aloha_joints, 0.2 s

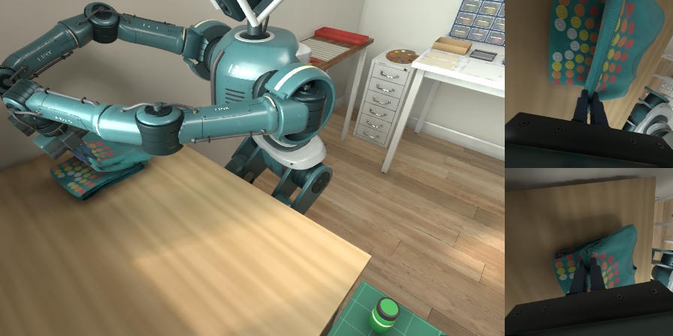R joints 112 20 -128 58 -54 96 100, 538 -220 897, -30 -11 -95, -90 -29 32, 7. L joints 94 -8 -87 44 108 -100 -18, 493 -76 897, -30 -10 -95, -90 -29 31, 6. Torso joints 276. Base. Camera 479 678 1390, -42 -64 -64, -84 55 0
[1.634, -0.132, -1.516, 0.770, 1.888, -1.748, -0.312, 0.06, 1.948, 0.341, -2.235, 1.010, -0.936, 1.676, 1.738, 0.06, 0.276, 0.000, 0.000, 0.000]

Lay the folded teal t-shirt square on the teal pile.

[1.619, -0.156, -1.535, 0.705, 1.852, -1.734, -0.374, 0.04, 1.914, 0.319, -2.231, 0.963, -0.953, 1.636, 1.723, 0.04, 0.276, 0.000, 0.000, 0.000]
